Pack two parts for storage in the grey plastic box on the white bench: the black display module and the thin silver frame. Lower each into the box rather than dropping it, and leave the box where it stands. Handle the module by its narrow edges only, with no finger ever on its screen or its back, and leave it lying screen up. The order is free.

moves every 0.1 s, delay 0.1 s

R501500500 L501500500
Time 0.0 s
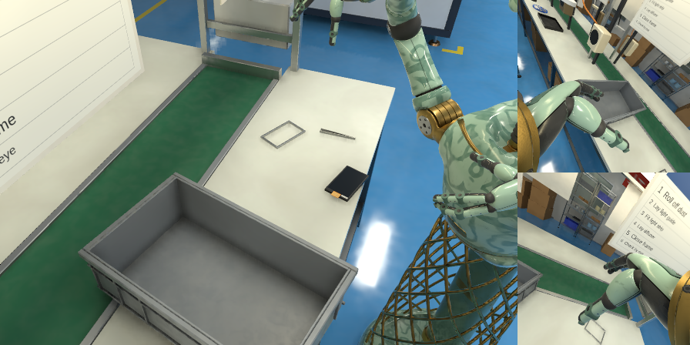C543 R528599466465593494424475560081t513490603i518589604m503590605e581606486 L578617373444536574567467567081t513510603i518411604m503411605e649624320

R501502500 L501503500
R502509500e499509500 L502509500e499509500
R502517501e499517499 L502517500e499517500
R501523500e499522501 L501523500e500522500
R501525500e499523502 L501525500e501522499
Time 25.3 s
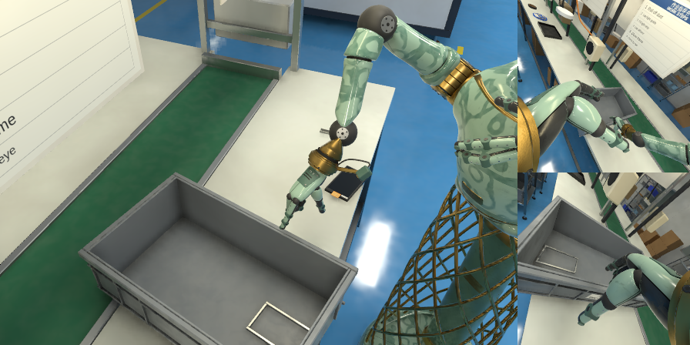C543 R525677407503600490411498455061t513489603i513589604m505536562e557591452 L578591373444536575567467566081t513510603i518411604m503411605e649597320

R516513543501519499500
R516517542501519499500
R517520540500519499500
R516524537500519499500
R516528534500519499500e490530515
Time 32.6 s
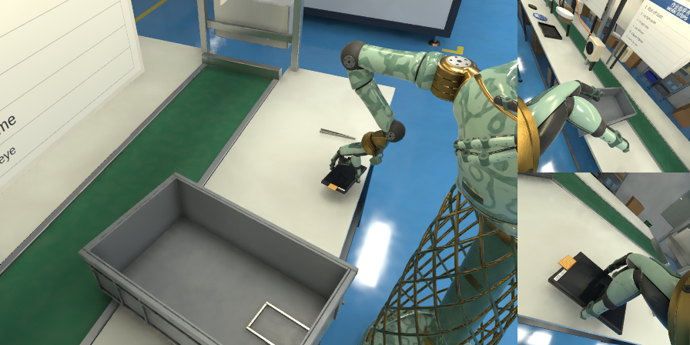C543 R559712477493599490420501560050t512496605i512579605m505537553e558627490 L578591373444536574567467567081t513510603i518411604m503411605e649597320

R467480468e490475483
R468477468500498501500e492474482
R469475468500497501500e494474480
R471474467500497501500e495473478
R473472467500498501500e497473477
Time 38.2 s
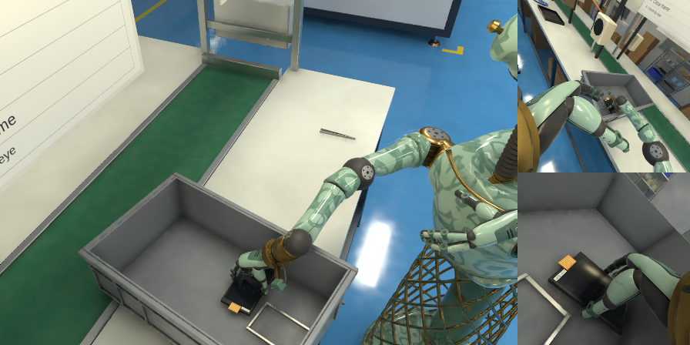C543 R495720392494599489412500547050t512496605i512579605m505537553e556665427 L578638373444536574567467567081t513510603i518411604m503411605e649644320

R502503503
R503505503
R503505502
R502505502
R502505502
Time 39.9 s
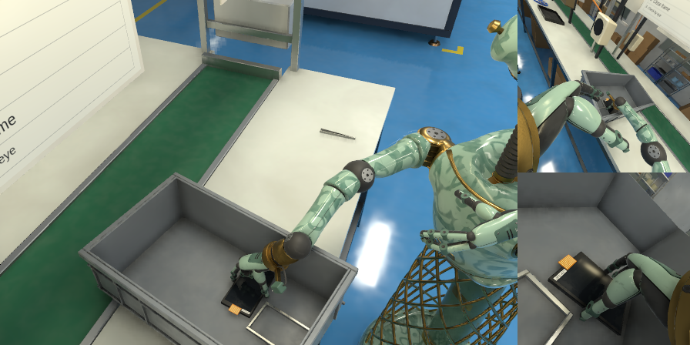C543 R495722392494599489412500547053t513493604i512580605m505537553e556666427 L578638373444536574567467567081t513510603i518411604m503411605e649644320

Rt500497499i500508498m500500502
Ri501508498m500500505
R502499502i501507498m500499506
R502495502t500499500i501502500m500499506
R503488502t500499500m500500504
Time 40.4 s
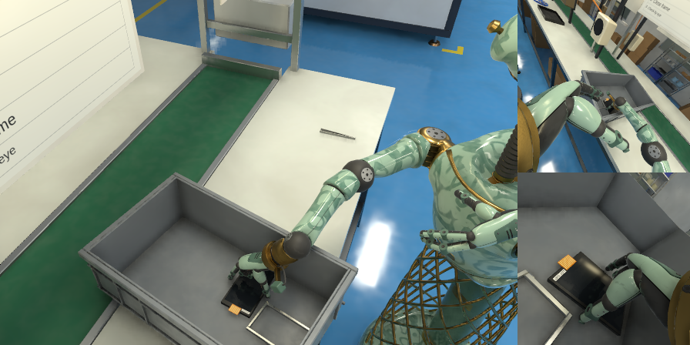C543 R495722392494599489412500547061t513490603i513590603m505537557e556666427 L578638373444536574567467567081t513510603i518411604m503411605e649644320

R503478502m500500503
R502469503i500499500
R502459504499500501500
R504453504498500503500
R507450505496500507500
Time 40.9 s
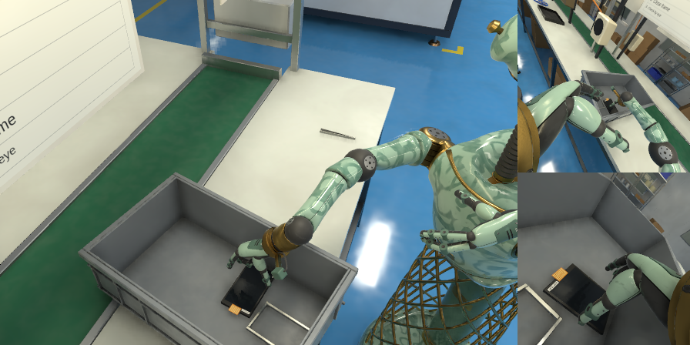C543 R495708392494599489412500547061t513489603i513589604m505536562e556658429 L578638373444536574567467566081t513510603i518411604m503411605e649644320

R509450507494500511500
R513451509493500512500
R516454510493500512500
R517461511494500510500
R516469511495500508500
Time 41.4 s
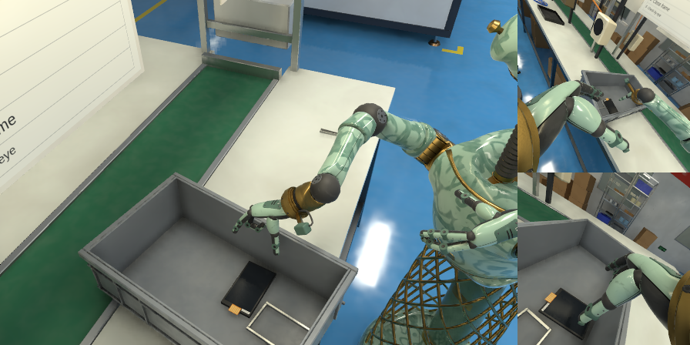C543 R500680395475594478413488548061t513489603i513589604m505536562e560636442 L578638373444536575567467566081t513510603i518411604m503411605e649644320

R514477510497500505500
R511483508498500503500
R507491505499500502500
hold
hold
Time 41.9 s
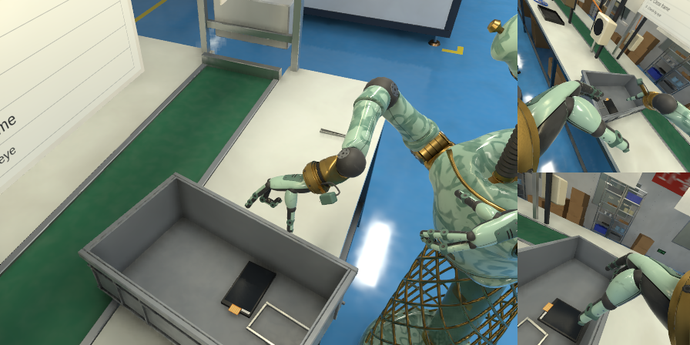C543 R506668399465590472414482548061t513489603i513589604m505536562e566628450 L578638373444536575567467566081t513510603i518411604m503411605e649644320

hold
hold
hold
R501500503
hold
hold
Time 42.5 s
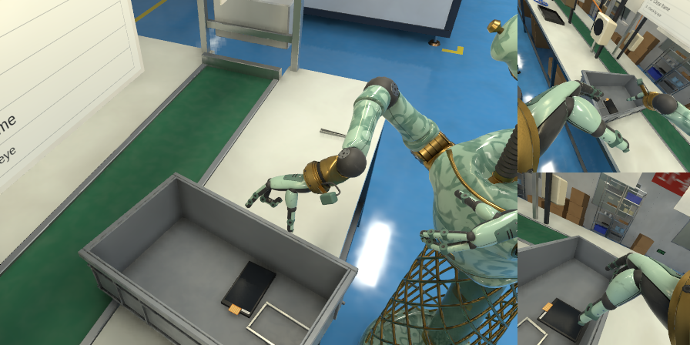C543 R506668399466590473414482548061t513489603i513589604m505536562e566628451 L578638373444536574567467567081t513510603i518411604m503411605e649644320

hold
hold
hold
hold
hold
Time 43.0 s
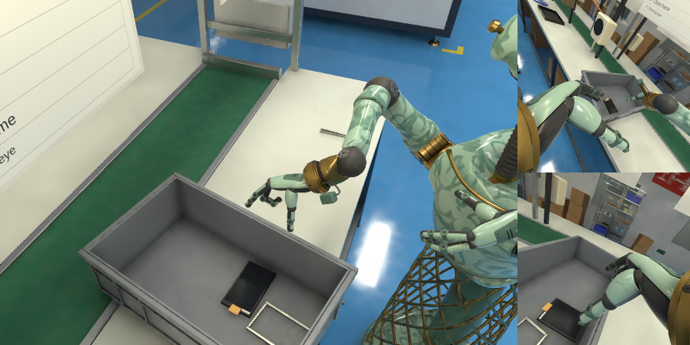C543 R506668399466590473414482548061t513489603i513589604m505536562e566628451 L578638373444536574567467567081t513510603i518411604m503411605e649644320

hold
hold
hold
hold
hold
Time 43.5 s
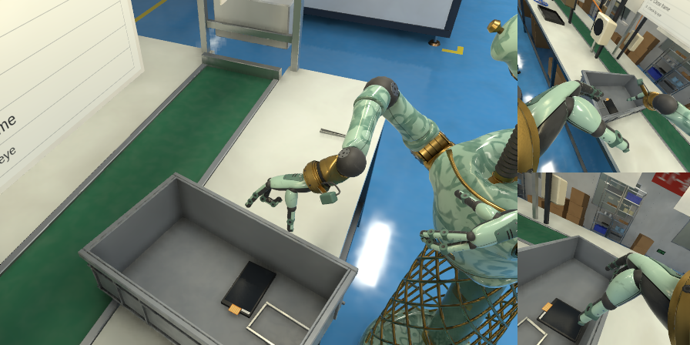C543 R506668399466590473414482548061t513489603i513589604m505536562e566628451 L578638373444536574567467567081t513510603i518411604m503411605e649644320

done
